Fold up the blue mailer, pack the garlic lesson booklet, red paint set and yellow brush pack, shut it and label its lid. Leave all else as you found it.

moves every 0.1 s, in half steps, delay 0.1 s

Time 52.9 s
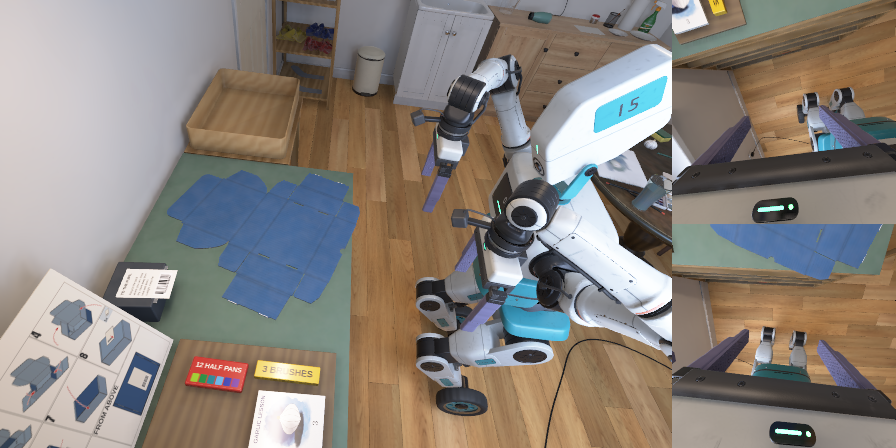C547 R572649419500600500516500599128e616596479 L578652344500600500516500599128e636603300

hold
R500496500 L500496500
R500486500e500486500 L500486500e500486500
R500472500e500470500 L500472500e500470500
R500460500e500460500 L500460500e500460500
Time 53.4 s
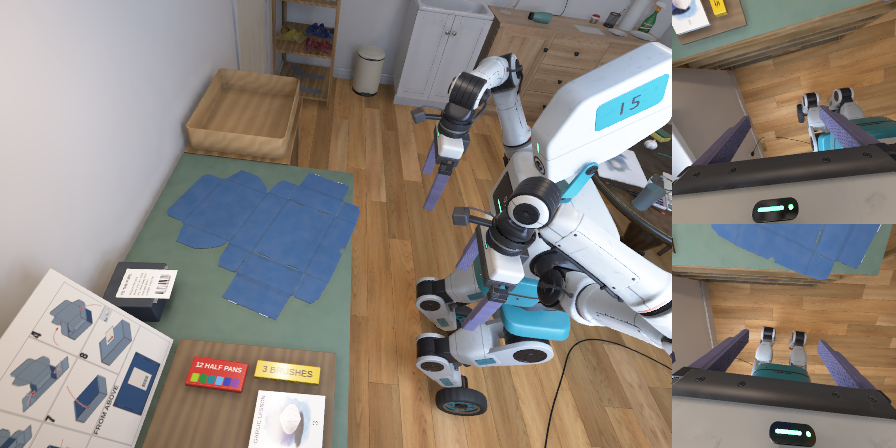C547 R572646419500600500516500599128e616593479 L578649344500600500516500599128e636600300

R500452500e500458498 L500450500e500456502
R500448500e500458496 L500448500e500454504
R500454500e500458498 L500454500e500458502
R500460500e500460500 L500460500e500460500
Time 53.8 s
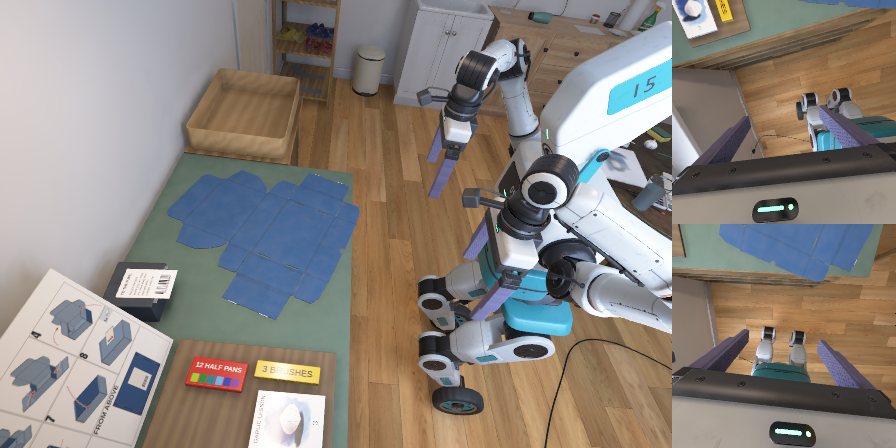C547 R572635419500600500516500599128e616584478 L578638344500600500516500599128e637590301

R500462500e500460500 L500462500e500460500
R500462500e500460500 L500462500e500460500
R500462500e500460500 L500462500e500460498
R500460500e500460500 L500460500e500460498
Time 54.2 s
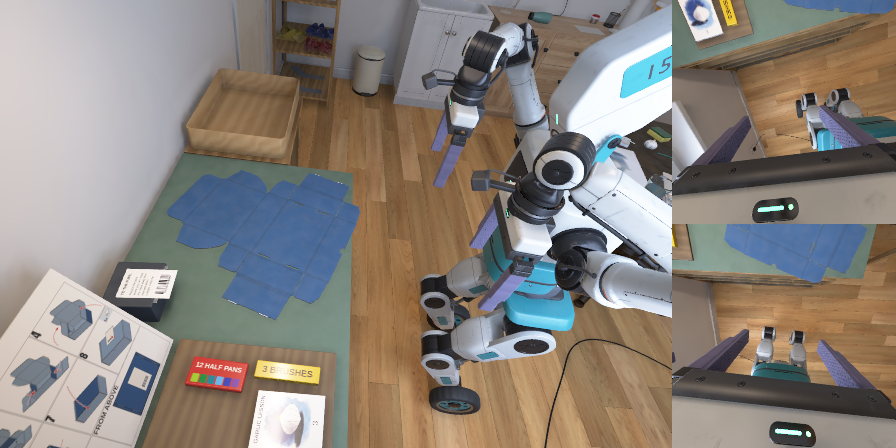C547 R572626419500600500516500599128e616575478 L578629344500600500516500599128e637581301

R500458500e500460500 L500460500e500460500
R500462500e500460500 L500462500e500460500
R500466500e500460502 L500464500e500462498
R500472500e498460504 L500472500e500464496
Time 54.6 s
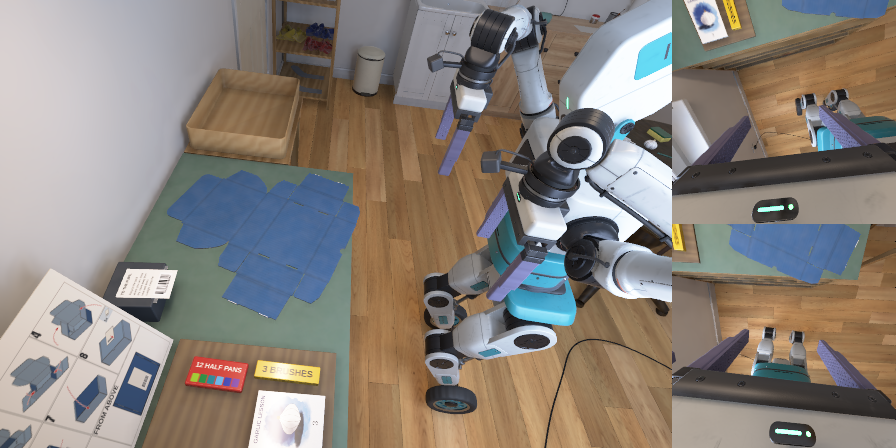C547 R572618419500600500516500599128e616566478 L578621344500600500516500599128e637573301

R500484500e498476504 L500486500e500478496
L500496500
hold
hold
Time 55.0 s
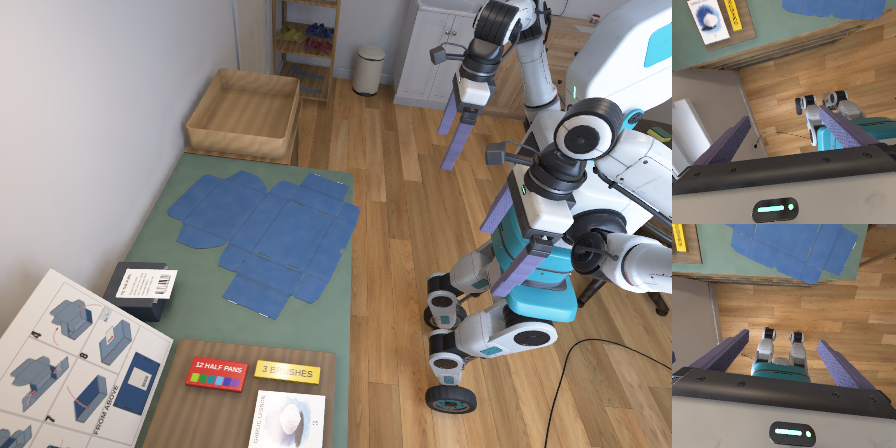C547 R572616419500600500516500599128e616563479 L578619344500600500516500599128e636570300

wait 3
L500500502502498500500
L498502506506492500500
L499506508510488501500
L497506512514484501500
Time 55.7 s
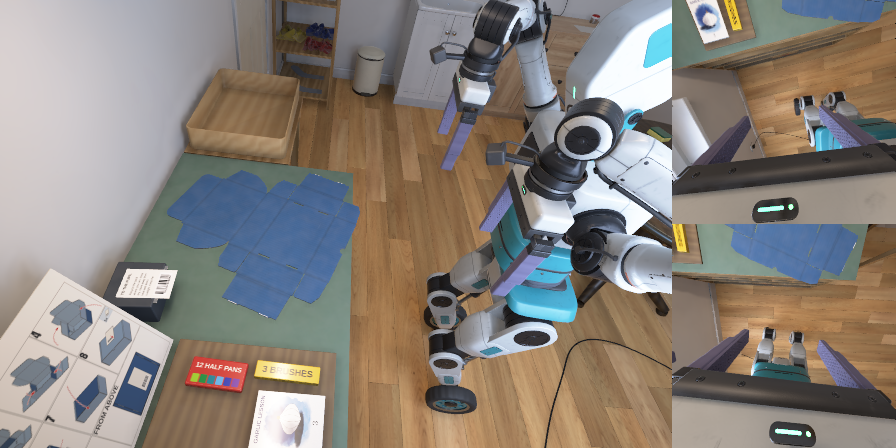C547 R572616419500600500516500599128e616563479 L578619345500600503512497599128e637571299

L495506516518480499500e507510489
L494506521522476498500e509510489
L494506525526470498500e511516485
L492504527530466496500e511522481
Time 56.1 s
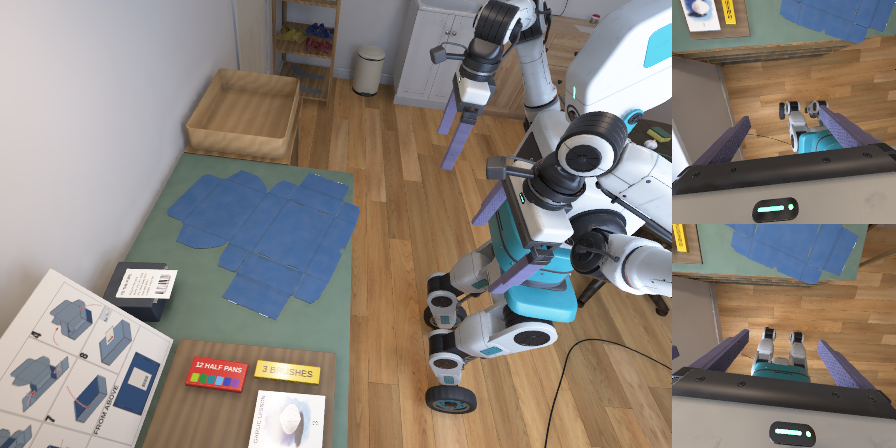C547 R572616419500600500516500599128e616563479 L577621349499598517495483598128e639574296

L490502531534462493500e510526479
L487500535537458489500e510528477
L485494537541454487500e510530477
L481488540545452483500
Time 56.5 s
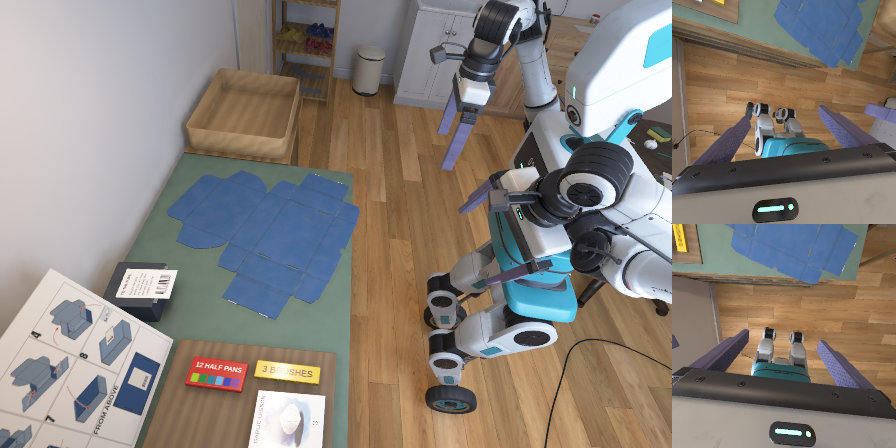C547 R572616419500600500516500599128e616563479 L575621356496591542465459584128e641580291

L477482542548450476500
L473476540552448470500
L469468538556448466500
L467462537561448459500
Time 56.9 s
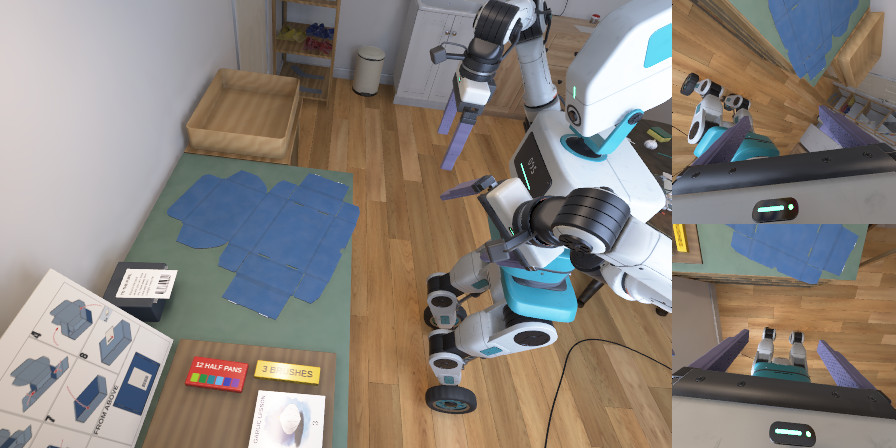C547 R572616419500600500516500599128e616563479 L570617365490570570428446544128e642588286

L460458531564448451500e500552476
L456454525566450443500e494556476
L451452520569456435500e490556479
L445454512573460428500e487558481
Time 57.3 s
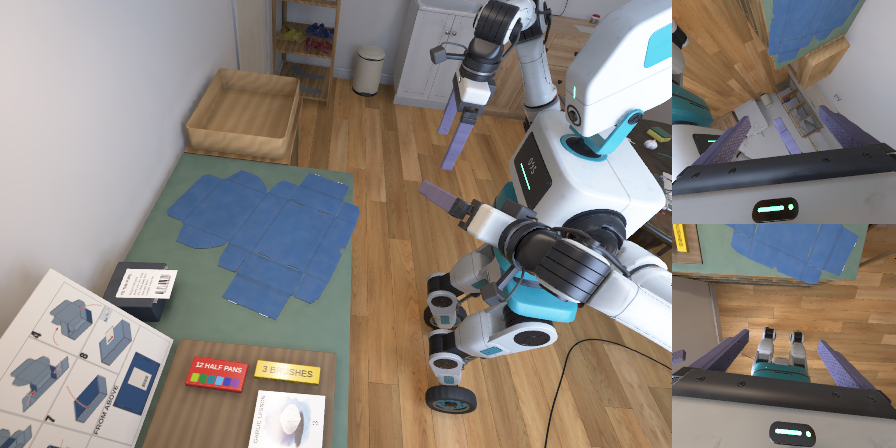C547 R572616419500600500516500599128e616563479 L561607372480536591404473490128e641600281

L438458507572464422500e481554485
L436466501574470416500e479554488
L432476497575474410500e477556490
L428490498577480406500e469552494
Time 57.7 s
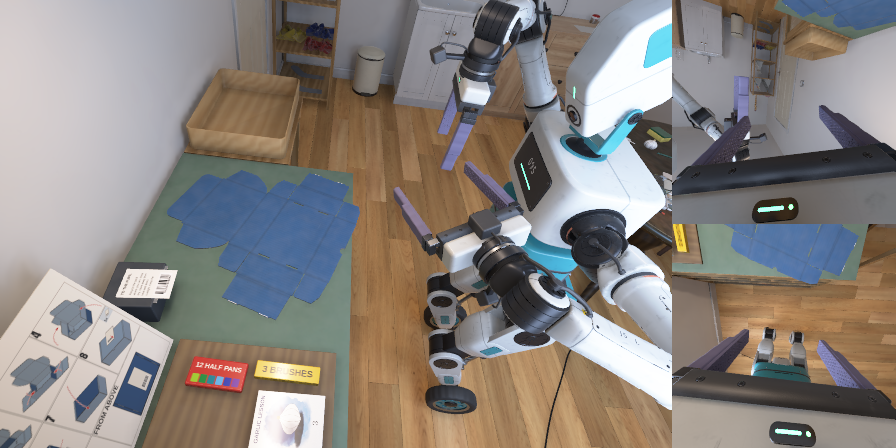C547 R572616419500600500516500599128e616563479 L547599373466500594416546470128e637612278

L426506500577486402500e466550497
L424524504574490398500e460546501
L427540514572494396500e458544505
L434560525570498394500e454542508
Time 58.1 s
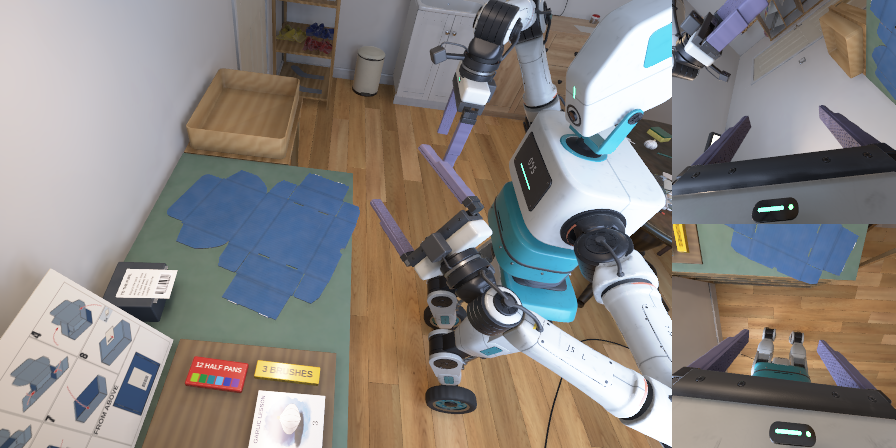C547 R572616419500600500516500599128e616563479 L531602374449481584478597508128e628623278

Re500498498 L441578537568498390500e453534512
L452594548564500389500e447526514
L467608561560500387500
L479624566552496388500
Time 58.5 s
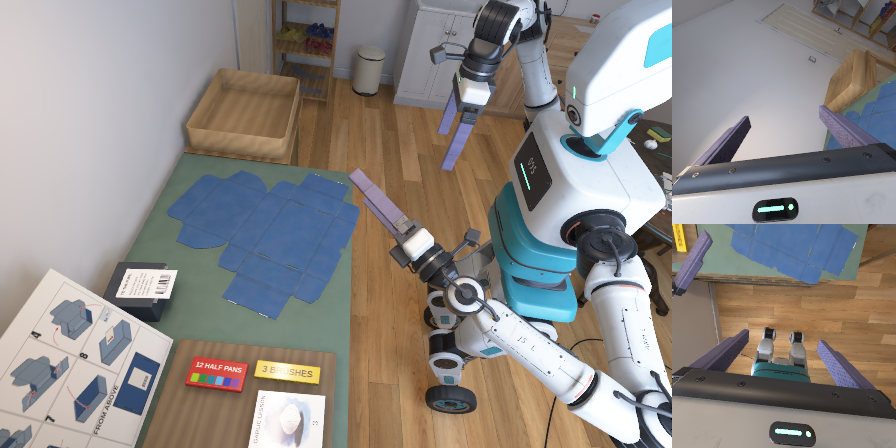C547 R572616419500600500516500599128e616563479 L519620383436491576553567552128e617630282

L491628563544490388500e444512524
L494624549530482395500e446500524
L492602521515474411500e452492524
L492578495500472428500e460484521
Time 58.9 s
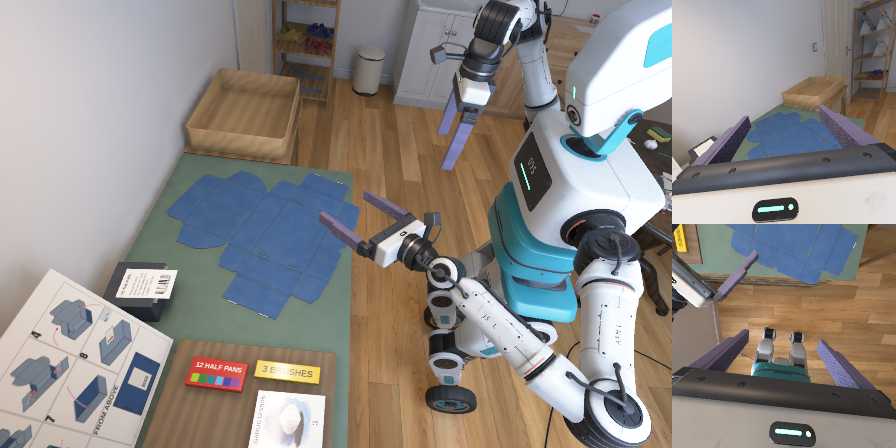C547 R572616419500600500516500599128e616562479 L516646395433524571572494570128e605631287

L496556478492474442500e467482519
L506544471486476451500e471478516
L518538471482478453500
L528530470481482455500
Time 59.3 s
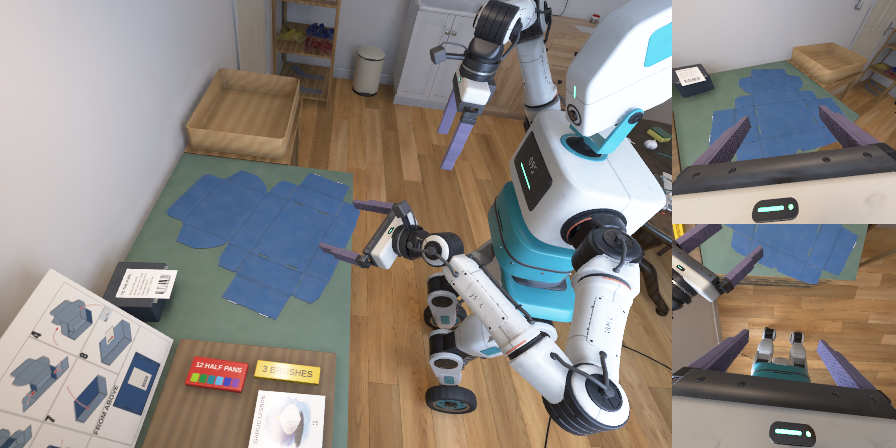C547 R572616419500600500516500599128e616563479 L517659390438556555548473583128e599626291

L540524469481484457500
L550518470481486459500
L554512470481490461500e483474513
L558506469479492463500e483468515
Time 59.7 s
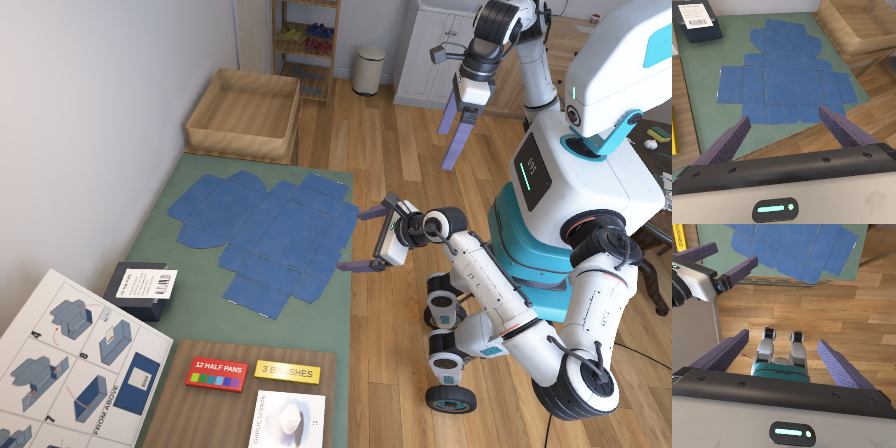C547 R572616419500600500516500599128e616562479 L526663383454580539529473592128e594622294

L560500469479492467500e485470515
L560496469480494469500
L558490469480496471500
L556488472482498473500
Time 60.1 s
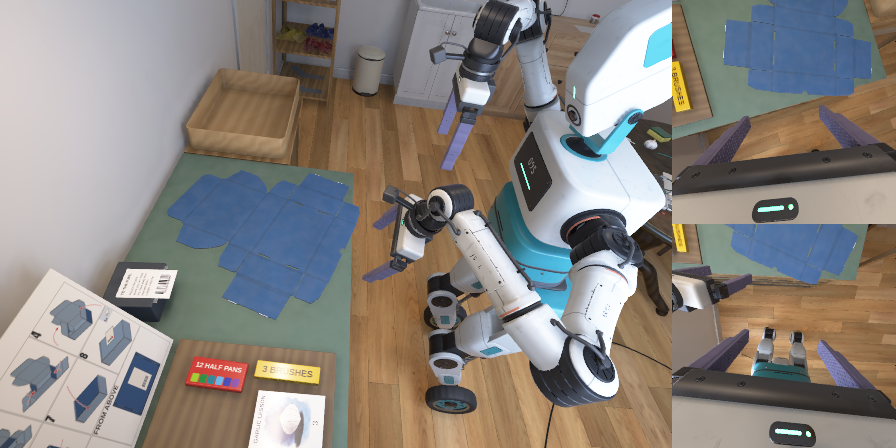C547 R572616419500600500516500599128e616563479 L539663376474594523519481596128e592616297

L552484472482498477500
L548482472483500481500
L542482475485500483500e497476508
L536484477487500483500e497478508
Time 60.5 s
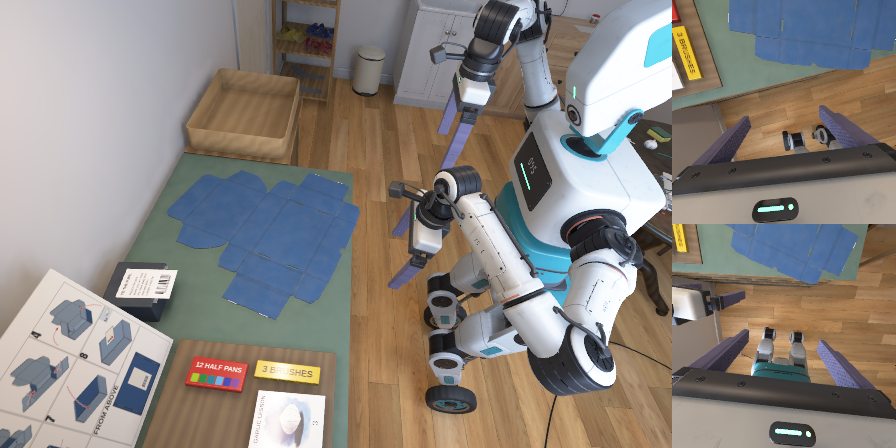C547 R572616419500600500516500599128e616563479 L551659370489599510516491598128e591612299

L531484482489500487500
L525486484489500491500
L519490487491502493500
L513492491496500494500
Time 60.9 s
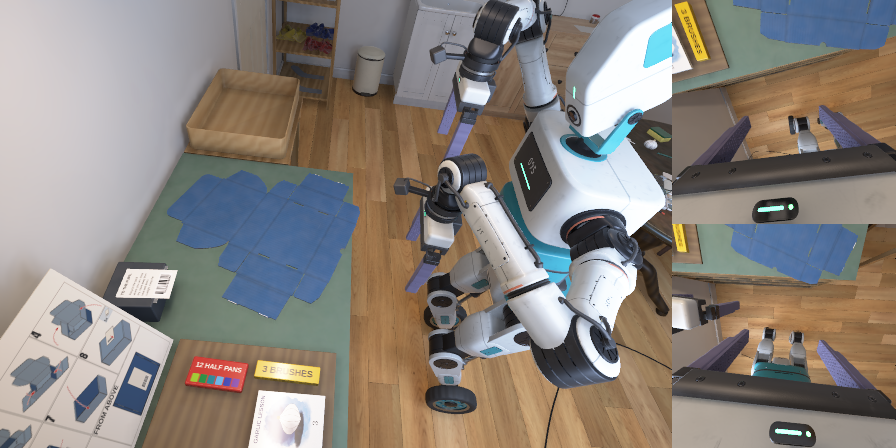C547 R572616419500600500516500599128e616563479 L557656366497600502515499599128e590610300

L508496495498500496500
hold
hold
L500500500
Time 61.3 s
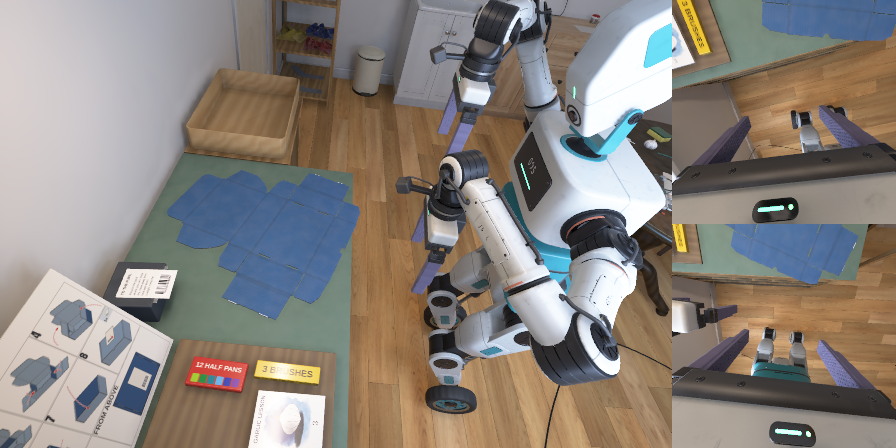C547 R572616419500600500516500599128e616563479 L558655365500600500516500599128e590609300

R498500500
R494502498498500502500
R488504495494500504500
R479506492492500505500
R473508490488502507500
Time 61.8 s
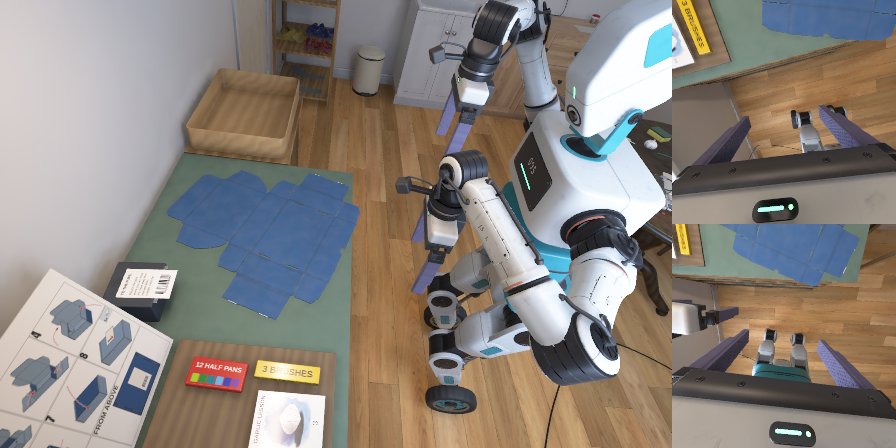C547 R570617418498600497516503599128e615563480 L558655365500600500516500599128e590609300

R467508486487502511500
R461508483483502513500
R454508479481500513500
R448506478477502516500e484518531
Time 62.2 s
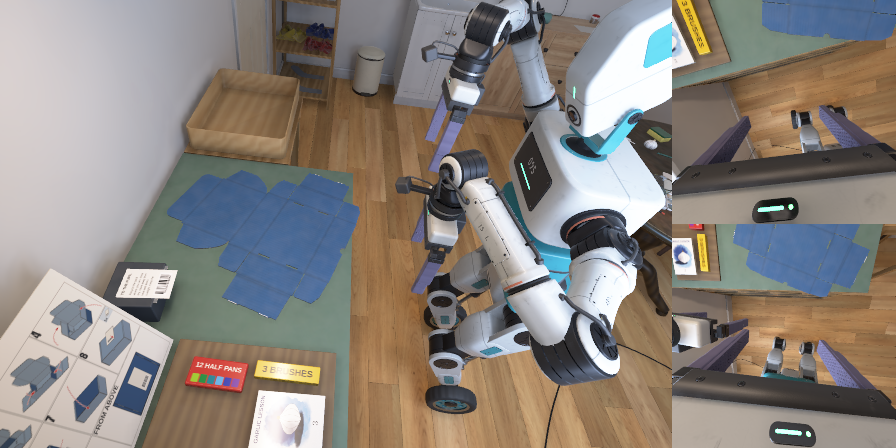C547 R562619415490599486516515597128e614565484 L558655365500600500516500599128e590609300

R446502474473504516500e485520535
R446500472471504516500e487520535
R447494466467506517500e489522535
R453488459463508515500
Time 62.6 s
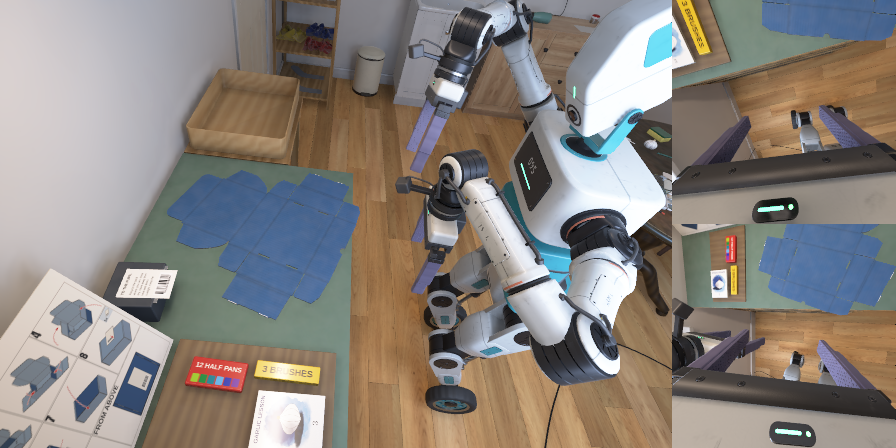C547 R550619409478592468516536592128e610570491 L558655365500600500516500599128e590609300

R461480457457510509500
R472470450450516502500
R489460441441522490500e499516536
R509446433432528473500e504510532
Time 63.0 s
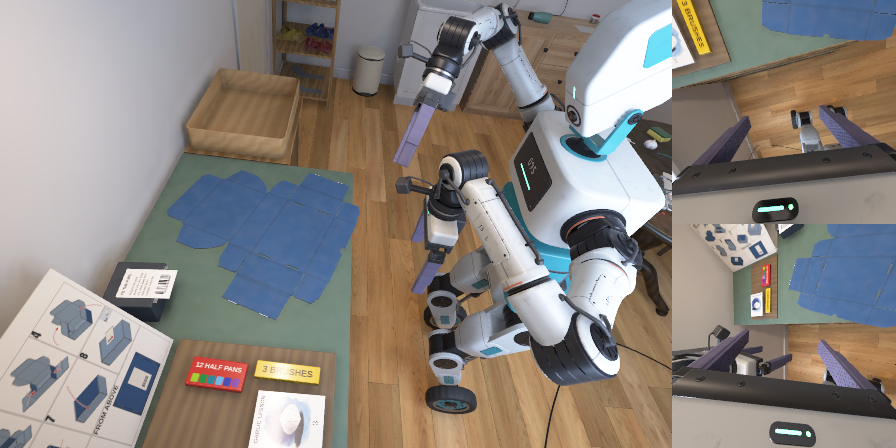C547 R543614399469575441523566572128e609575499 L558655365500600500516500599128e590609300

R523430432424534452500e506508528
R529422438423536436500e508506521
R528422450426536425500e507500515
R521424462432534421500e509498513
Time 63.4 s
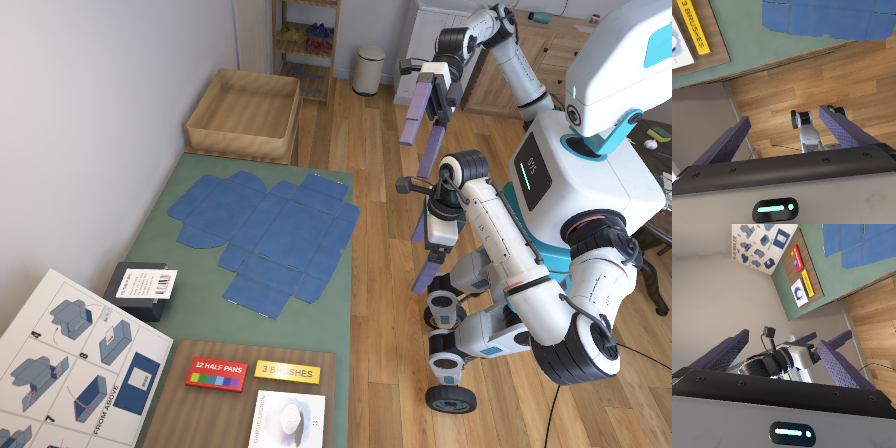C547 R548599385472545415564575518128e611575503 L558655365500600500516500599128e590609300

R510428473435532417500e509496509
R499436484437534413500e509496507
R486444497439534408500e509496509
R473454510439536406500e509498509
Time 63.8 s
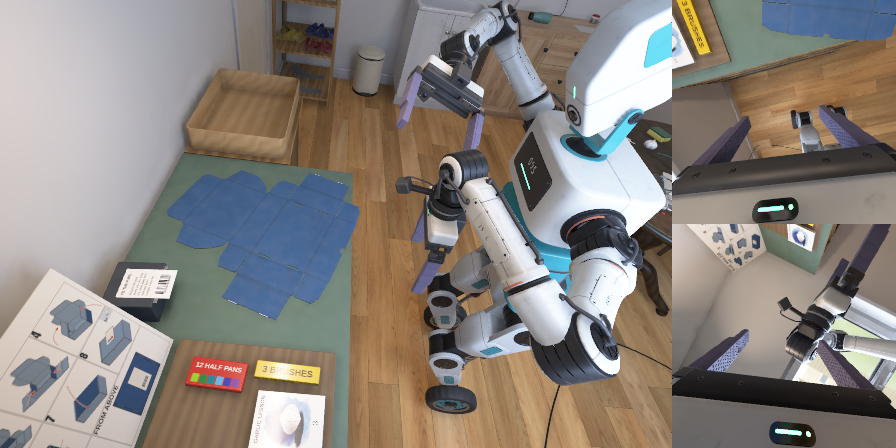C547 R549584380468518407594517471128e613574505 L558655365500600500516500599128e590609300

R460466521438538404500e509498509
R452484532438540402500
R443500546436542401500
R435516565434548399500
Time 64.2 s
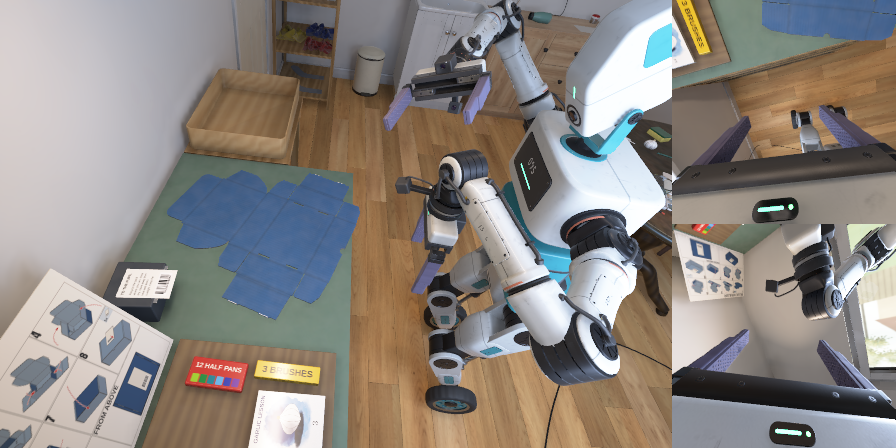C547 R539578386449506414564436458128e615573507 L558655365500600500516500599128e590609300

R429536588432554397500e506510522
R430558608430560397500e500522532
R438582627430566399500e499528536
R454596636435568407500e501532540
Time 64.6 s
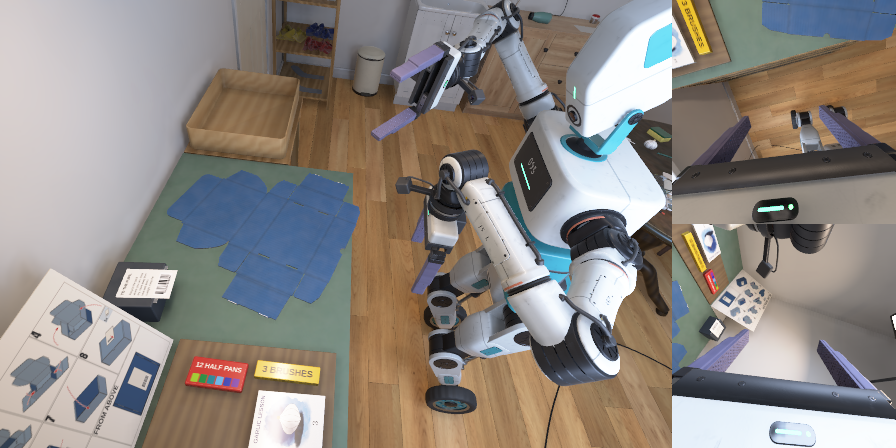C547 R525587406423516438483402496128e616577514 L558655365500600500516500599128e590609300

R474606636441568414500e501538542
R494612635450568422500e501542540
R516614629458566427500e503542540
R537612621465562431500e505542538
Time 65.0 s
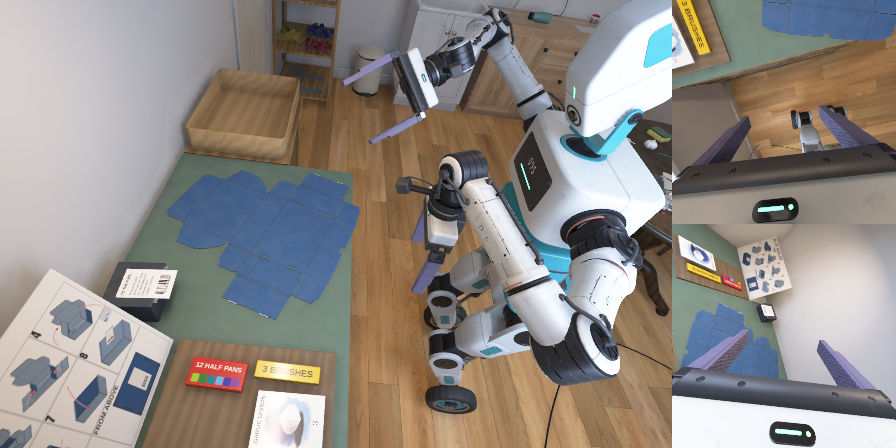C547 R521611436418547467443439555128e617586523 L558655365500600500516500599128e590610300

R553606612469560436500e507542536
R566598601475558440500e509542533
R575588593480554443500e510538529
R583578582484548445500e512536527
